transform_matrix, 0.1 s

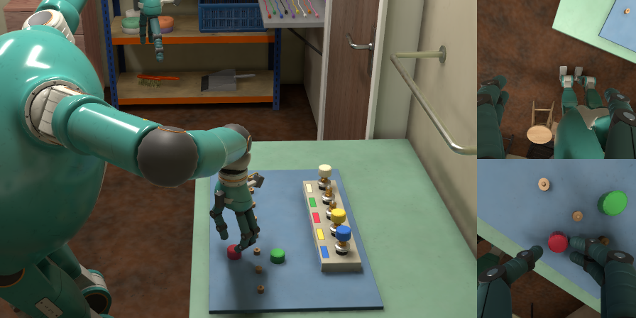R 358 -322 55, 0 0 -100, 44 -90 -1, 35, tips 0 -27 145, 12 26 146, -12 25 146. L 323 207 313, 0 0 -100, 0 -100 0, 126, tips 0 75 145, 12 -74 147, -12 -74 147. Base. Camera -6 -1393 880, 29 82 -49, 94 -33 0
right matrix: 0.898 0.440 -0.003 0.358 0.440 -0.898 0.004 -0.322 -0.001 -0.005 -1.000 0.055; gripper: 0.035; thumb: 0.000 -0.027 0.145; index: 0.012 0.026 0.146; middle: -0.012 0.025 0.146
left matrix: 1.000 0.000 0.000 0.323 0.000 -1.000 0.000 0.207 0.000 0.000 -1.000 0.313; gripper: 0.126; thumb: 0.000 0.075 0.145; index: 0.012 -0.074 0.147; middle: -0.012 -0.074 0.147
base: 0.000 0.000 0.000

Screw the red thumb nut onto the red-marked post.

right matrix: 0.899 0.439 -0.004 0.359 0.439 -0.899 0.004 -0.322 -0.001 -0.005 -1.000 0.051; thumb: 0.000 -0.026 0.145; index: 0.012 0.025 0.146
